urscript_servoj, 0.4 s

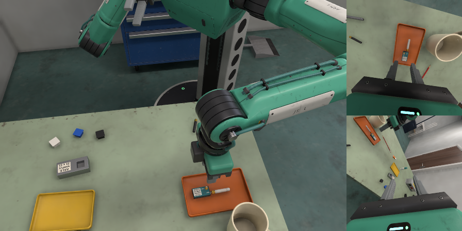R joints 62 -6 -45 136 14 -115 138, 450 73 315, 81 48 -35, 36 7 93, 50. L joints 115 64 -114 95 102 -88 -9, 583 439 125, -1 -2 -100, 62 79 -2, 35. Torso joints 558. Camera 859 588 717, -45 -42 -79, -67 74 -2
servoj([1.0742, -0.1045, -0.7896, 2.3724, 0.2389, -2.0150, 2.4017]) # right
rq_move(139) # right
servoj([2.0121, 1.1170, -1.9833, 1.6622, 1.7719, -1.5389, -0.1627]) # left
rq_move(174) # left
set_torso([0.558])

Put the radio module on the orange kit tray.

halt
